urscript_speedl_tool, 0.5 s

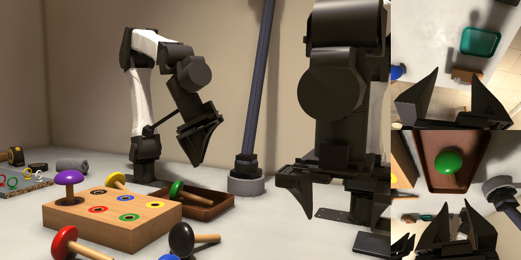R 3 193 837, 44 89 -12, 24 1 97, 38. L 194 183 464, 0 100 0, 87 0 -50, 75. Camera 307, 0 14 99, 100 0 0

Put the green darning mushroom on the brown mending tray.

halt
